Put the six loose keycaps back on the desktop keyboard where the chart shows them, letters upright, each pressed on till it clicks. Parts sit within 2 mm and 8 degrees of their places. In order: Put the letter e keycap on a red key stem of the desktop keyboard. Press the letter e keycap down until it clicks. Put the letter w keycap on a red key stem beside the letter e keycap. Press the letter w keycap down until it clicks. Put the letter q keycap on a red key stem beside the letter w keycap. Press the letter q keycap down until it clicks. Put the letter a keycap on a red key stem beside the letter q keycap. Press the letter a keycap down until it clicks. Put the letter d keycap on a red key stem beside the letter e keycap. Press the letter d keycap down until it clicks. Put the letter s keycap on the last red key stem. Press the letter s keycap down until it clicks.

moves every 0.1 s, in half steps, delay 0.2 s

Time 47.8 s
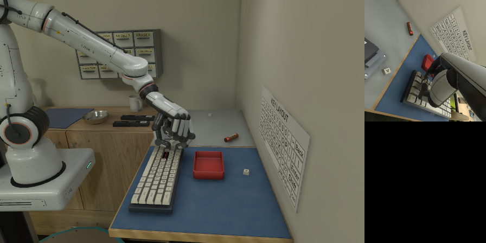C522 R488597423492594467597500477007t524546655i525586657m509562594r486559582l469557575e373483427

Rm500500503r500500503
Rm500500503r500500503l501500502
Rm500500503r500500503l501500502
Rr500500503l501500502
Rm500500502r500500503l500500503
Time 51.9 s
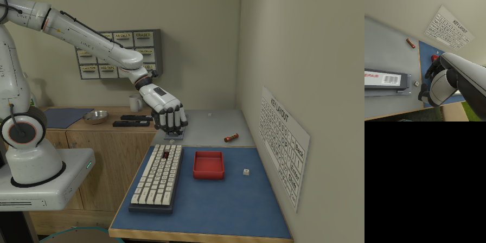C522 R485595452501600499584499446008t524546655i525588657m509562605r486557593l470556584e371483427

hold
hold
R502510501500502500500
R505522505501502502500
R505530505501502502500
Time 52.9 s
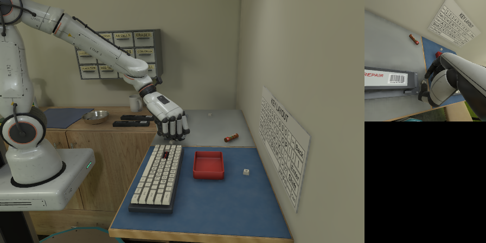C522 R486604454499600500583501444008t524546655i525588657m509562605r486557593l470556584e378483431

hold
hold
Rt500504500i501495500
hold
Rt500504500i501495500
Rt500503500i500495500
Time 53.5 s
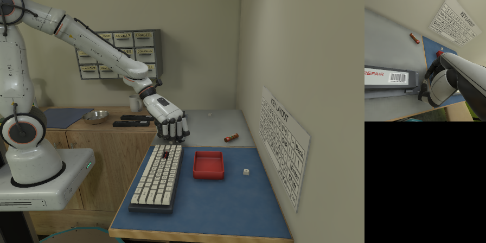C522 R486605454500600500583500444007t524547655i525587657m509562605r486557593l470556584e379483431

Rt500503500i500495500
Rt500503500i500494500
Rt500500499i500498498
Rt501503498i501496497m500500498r500501498l500500498
Rt501505497i501494496m500500495r500500496l501500496
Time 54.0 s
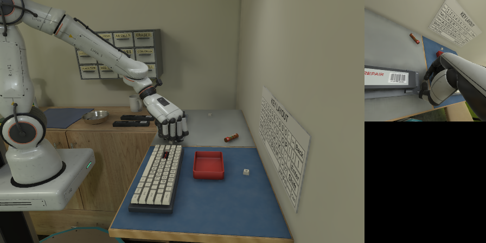C522 R486605454500600500583500444000t524551655i526581658m509562605r486557593l470556584e379483431

Rt501506497r500500496l501501496
Rt501507497m500500495r500500496l501501496
Rm500500496r500500496l501501497
Rm500500496r500501496l500501497
Ri501493497m500500496r500501496l500501497
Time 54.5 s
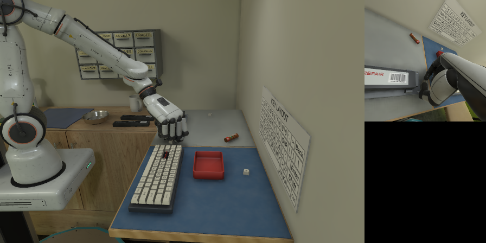C522 R486605454500600500583500444000t524550655i526580657m509562600r486557589l470556580e379483431

Rm500500496r500501496l500501497
R499488496m500500496r500501496l500501497
R499466496500496500500m500501496l500501497
R497452490500484500500m500501497r499502498
R497452480500466500500
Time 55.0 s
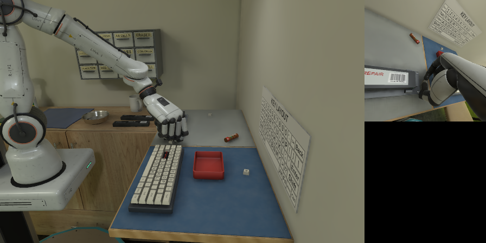C522 R486604453499600500583500444000t524550655i526580657m509562593r486558582l469558575e378483431

R497462474500456500500m500501499r499502498
R497474474500454500500
R498484478500460500500
R499490480502464499500
R497492482502470499500
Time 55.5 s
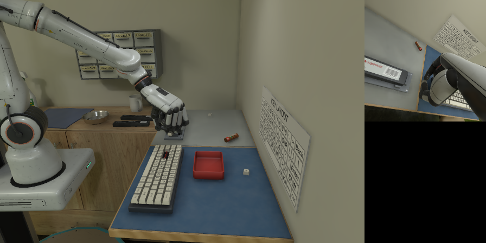C522 R486594449499600500596501472001t524550655i526580657m509564589r485560580l469559572e366483425

R498494484499474498500
R498496486499476498500
R499496488500478500500
R499496488500480500500
R499498488502480499500
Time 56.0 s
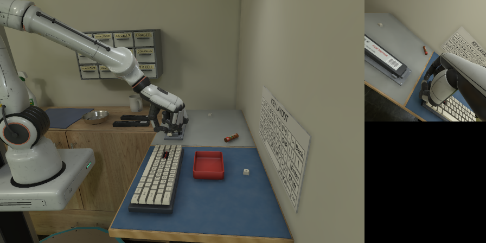C522 R485592445500600500600500500001t525550655i526580657m509564589r485561580l469559572e361483425

R496498486502480499500
R499498488500480500500
R499498488500478500500
R498500486500476500500
R498498484500474500500
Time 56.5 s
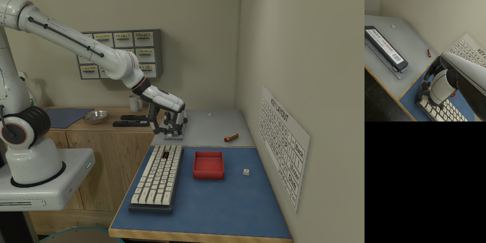C522 R485591442500600500598500520001t525550655i526580657m509564589r485561580l469559572e361483427

R498500484501472502500
R498500484501470502500
R497500482500466500500
R499500480500460500500
R498502476501456502500
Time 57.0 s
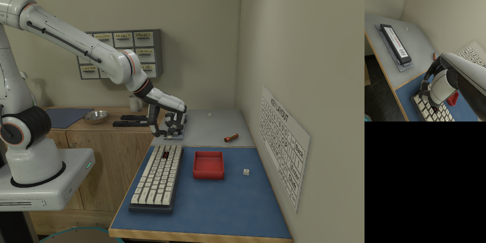C522 R485591438500600500590500544001t525550655i526580657m509564589r485561580l469559572e365483427

R497502472501452502500
R496502470501446502500
R498504469501442502500
R497506466499438502500
R497508466499436502500
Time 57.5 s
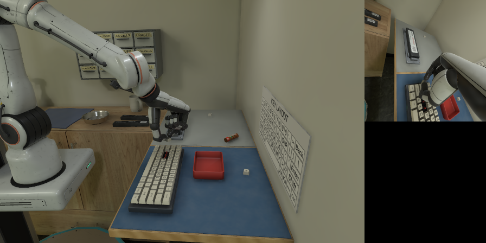C522 R485591432501600500562499578001t525550655i526580657m509564589r485561580l469559572e377483425

R496508468499438504500
R497512474499454504500
R497516482499470504500
R498514492499482504500
R497508497
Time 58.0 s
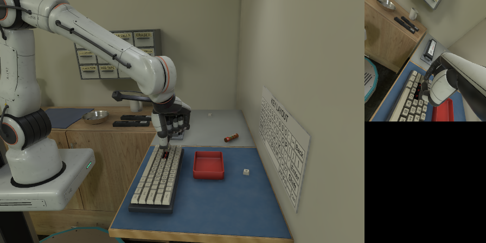C522 R484593424502600501513499599001t525550655i526580657m509564589r485561580l469559572e395487419

hold
hold
hold
R497500503498502501500
R496500507
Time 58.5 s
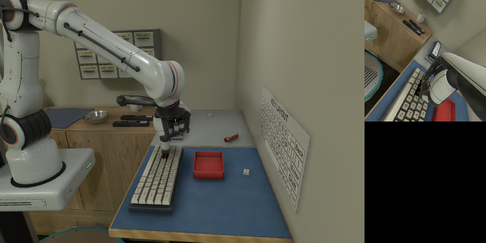C522 R484595423500600500505500600001t525550655i526580657m509564589r485561580l469559572e399488418

R495502505500502500500
R496506501
R498508499
R499506498
hold
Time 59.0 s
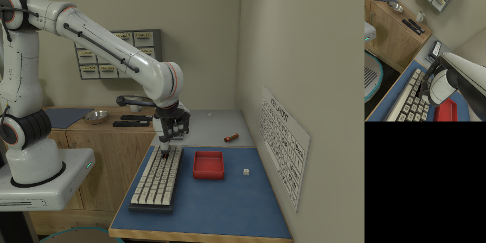C522 R484596424500600500506500600001t525550655i526580657m509564589r485561580l469559572e398488418

R498500501
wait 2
Rt500505498i501495498
Rt500502499i500498499
Rt500499500i500501500
Rt500498500i500502500
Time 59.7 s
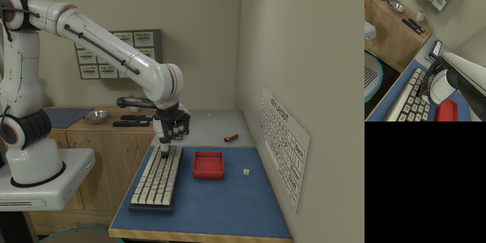C522 R484597424500600500506500600001t524550655i526580657m509564589r485561580l469559572e399488418

Rt500497500i500503500
Rt500495500i499507500m500499506r500500504l500500503
Rt500497500m500498510r500498505l500499505
Rt500499500m500498511r500497510l502496506
Rm499500508l501498507
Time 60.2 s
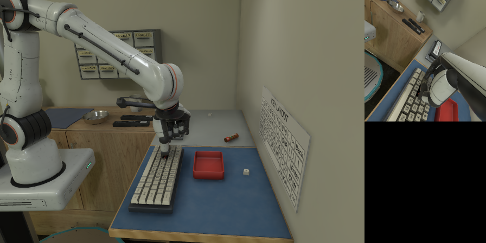C522 R484597424500600500506500600007t524546655i525586657m509563593r486560582l469559574e399488418

Ri500500499m500499504r500501505l500500504
Rm500500503r500500503l500500504
Rm500501503r500500503
hold
Rr500499501l501500501
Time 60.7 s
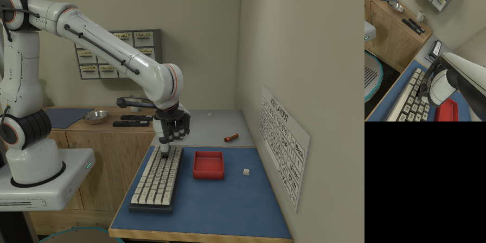C522 R484597424500600500506500600008t524545655i525588657m509561604r486558592l469556583e399488418

Rr500499501
R499498498
R500494492495500503500
R500490485489500507500
R502490477489500507500
R502496470489500507500
R501504479
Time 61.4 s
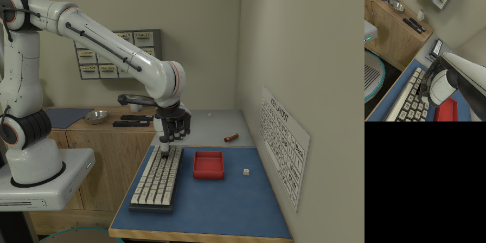C522 R484596422497600496506504600008t524546655i525588657m509562605r486557594l470556584e399488418

R500510494
R500512500
R498514501
R498516499
R497518497
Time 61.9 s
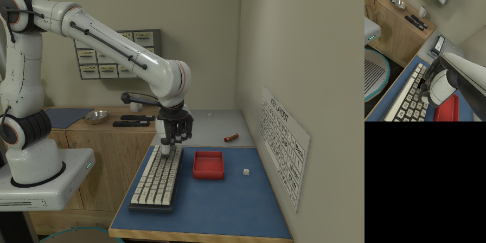C522 R484597418494599492506509599008t524546655i525587656m509562605r486557594l470556584e402489417

R497518497i499502503
Ri499502504
Ri499503505
hold
R497512495i498504506
R497496495i498505506
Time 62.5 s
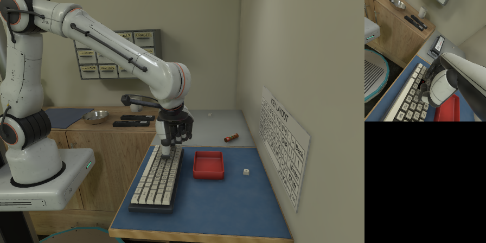C522 R484598419494600493506508600007t524546655i526585654m509562605r486557594l470556584e402489417

R501480502
R516476537498502499500i499505503
R533478576501504498500i500501499
R543488598505506495500i501498497
R545496606509506494500
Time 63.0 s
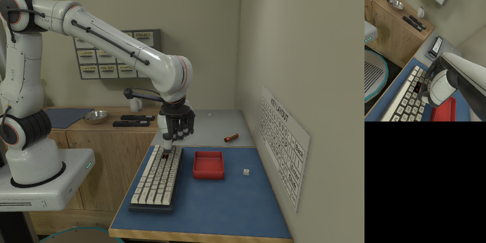C522 R487594424494600492507508599010t524546655i524590660m509562605r486557594l470556584e401489418

R548498609511508493500i500498498
R548498609510508491500
R548496609508506492500
R548498609507506494500
R548498611505508495500
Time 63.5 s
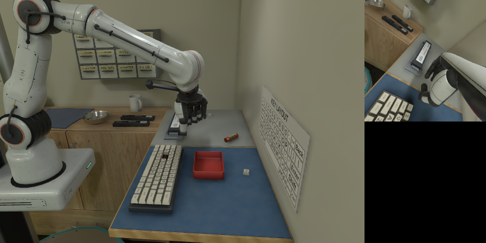C522 R500593453498600498514502599008t524546655i525588657m509562605r486557594l470556584e406490424

R548498611503508495500
R549496613503508495500
R548498611503508495500
R548498611503508495500
R549498613503508497500
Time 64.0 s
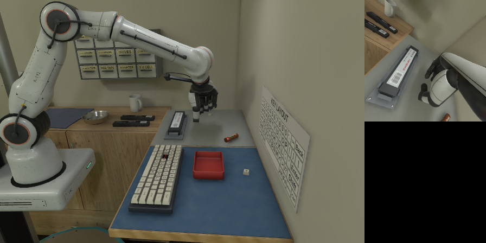C522 R514593484498600499521502598008t524546655i525588657m509562605r486557594l470556584e416496433

R548498609503506497500
R549498607503506495500
R545502600503508495500
R536506581
R523512556503504495500
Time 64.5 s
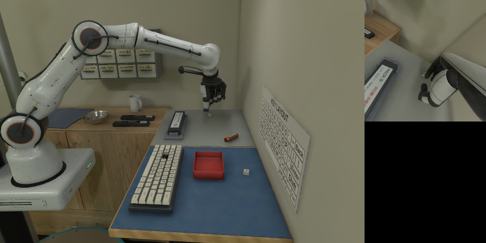C522 R528594514498600498527502596008t524546655i525588657m509562605r486557594l470556584e429507446

R512516530
R505508511
hold
hold
hold
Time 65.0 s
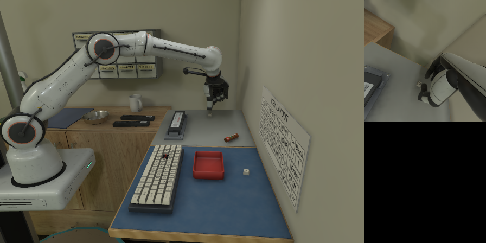C522 R533597525500600499529501596008t524546655i525588657m509562605r486557594l470556584e434516453

R496508501502504499500
R494520502502506499500
R492528500502504499500
R494526500502502499500
R498522499
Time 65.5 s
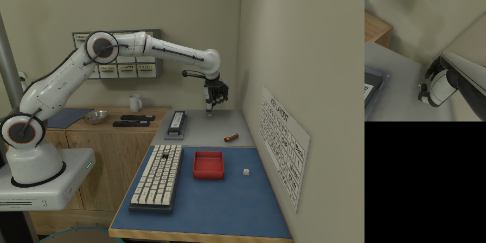C522 R532600525500600500532500595008t524546655i525588657m509562605r486557594l470556584e434515453

R498516499
hold
hold
hold
R499498498
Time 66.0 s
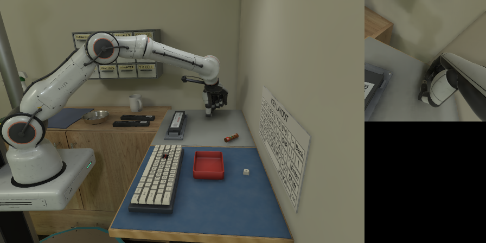C522 R532605525500600501532499595008t524546655i525588657m509562605r486557594l470556584e434515453

Rt500502500i500497500
Rt500505500i501495500
Ri501495500
Rt500504500i501495500
Rt500503500i500495500
Rt500503500i500495500
Rt500500498i500498498r500500499
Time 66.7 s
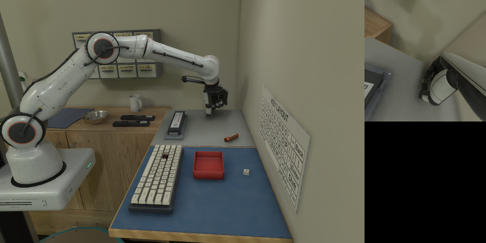C522 R532605525500600501532499595001t524550655i526583657m509562605r486557594l470556584e434515453

Rt501503497i501496497m500500497r500501497l500500498
Rt501505496i501495496m500499495r500500496l501500496
Rr500500496l501501496
Rt501507497i501494497m500500495r500500496l501501496
Ri501494498m500500495r500500496l501501497
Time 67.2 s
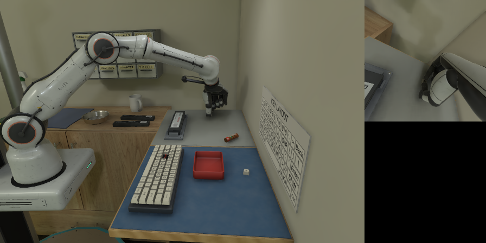C522 R532605525500600501532499595001t524550655i526581656m509562602r486557591l470556582e434515453

Rm500500496r500501496l500501497
Rm500500496r500501496l500501497
Ri501494497m500500496r500501496l500501497
R498494499m500500496r500501496l500501497
R497478497m500501496l500501497
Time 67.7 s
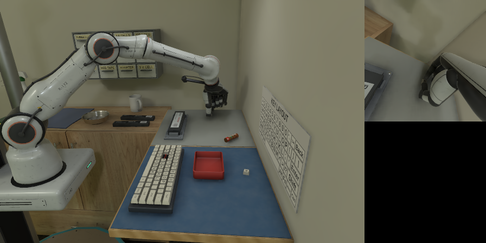C522 R532605525500600501532499595000t525550655i526581657m509562595r486558585l470558576e434515453

R494456491r499502498l500501498
R481440462
R469436430500498500500m500501499r499502498
R457454402500496500500
R449480387499496502500
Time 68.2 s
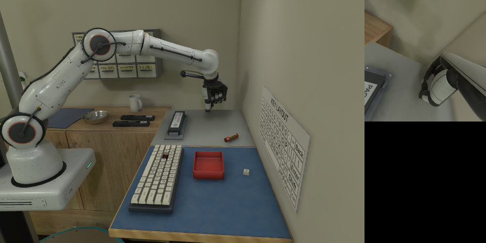C522 R530597522500600501532499595001t525550655i526581657m509563590r486560580l469559573e431511451

R446496382499496502500
R446498382499494502500
R445498380
R445500378497496505500
R445500380497494505500
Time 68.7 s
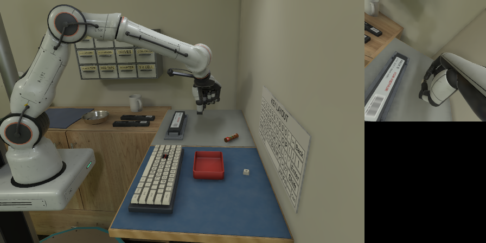C522 R518591493502600502529498596001t525550655i526581657m509564589r485561579l469559572e416496437

R445500380497494505500
R445500380497494503500
R445500378
R446500382497496505500
R446500382497494505500
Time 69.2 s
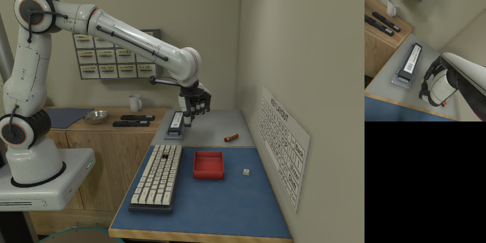C522 R503591461502600501525498597001t525550655i526581657m509564589r485561579l469559572e404489427

R445500380497494505500t500506498
R448500382497496505500
R453506393497496505500
R457510410497496505500
R468516436
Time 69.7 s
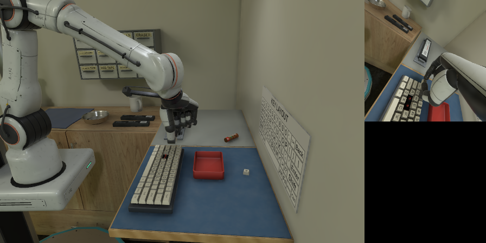C522 R489591429502600502521498598001t524550655i526581657m509564589r485561579l469559572e395487420

R482518465497498503500
R494514485
hold
hold
hold
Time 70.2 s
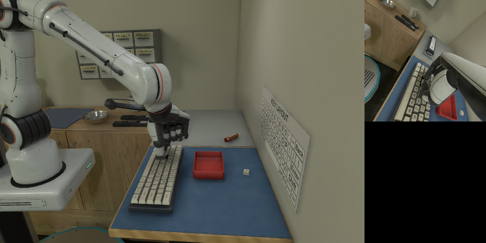C522 R483595414501600501519499598001t524550655i526581657m509564589r485561579l469559572e396487416

R499502502499500502500
R501508504
R501508502
R498506501
hold
